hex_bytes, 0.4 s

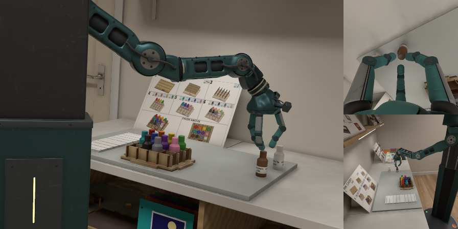R 292 290 1275, 12 99 1, -99 12 -2, 26, tips 0 -22 153, 18 11 152, -19 11 152. Base. Camera 405, 1 17 98, 100 -7 0

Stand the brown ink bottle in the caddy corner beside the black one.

801824936800800800E098008438007CF7E68068357E2807800800800
